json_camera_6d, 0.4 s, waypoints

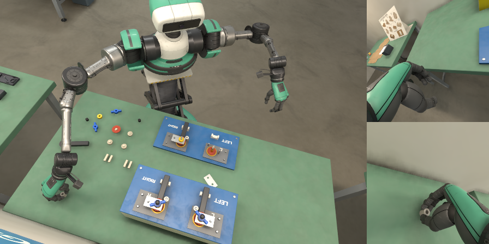R -514 309 899, -8 53 85, -71 56 -42, 9, tips 15 31 124, 24 54 126, 6 58 126, -10 40 63, -21 39 57. L 441 -83 1081, -9 53 84, -41 -79 46, 36, tips 15 -21 125, 24 -72 125, 6 -72 125, -10 -40 66, -21 -39 59. Base. Camera 990, 8 -52 -85
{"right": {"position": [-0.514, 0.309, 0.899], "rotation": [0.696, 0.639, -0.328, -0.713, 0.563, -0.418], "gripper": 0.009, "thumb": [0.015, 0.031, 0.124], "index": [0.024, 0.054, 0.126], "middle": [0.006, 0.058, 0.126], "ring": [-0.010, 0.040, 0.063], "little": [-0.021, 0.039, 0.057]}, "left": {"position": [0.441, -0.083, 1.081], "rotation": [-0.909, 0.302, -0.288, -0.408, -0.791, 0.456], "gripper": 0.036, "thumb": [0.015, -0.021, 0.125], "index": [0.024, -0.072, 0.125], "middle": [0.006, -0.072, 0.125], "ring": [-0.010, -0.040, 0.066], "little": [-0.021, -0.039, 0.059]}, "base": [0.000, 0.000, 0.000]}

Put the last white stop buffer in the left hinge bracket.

{"right": {"position": [-0.512, 0.304, 0.891], "rotation": [0.696, 0.638, -0.329, -0.713, 0.563, -0.418], "gripper": 0.000, "thumb": [0.016, 0.041, 0.121], "index": [0.023, 0.048, 0.124], "middle": [0.006, 0.052, 0.124], "ring": [-0.010, 0.040, 0.059], "little": [-0.021, 0.040, 0.054]}, "left": {"position": [0.441, -0.083, 1.081], "rotation": [-0.909, 0.302, -0.288, -0.408, -0.791, 0.456], "gripper": 0.036, "thumb": [0.015, -0.021, 0.125], "index": [0.024, -0.072, 0.125], "middle": [0.006, -0.072, 0.125], "ring": [-0.010, -0.040, 0.066], "little": [-0.021, -0.039, 0.059]}, "base": [0.000, 0.000, 0.000]}
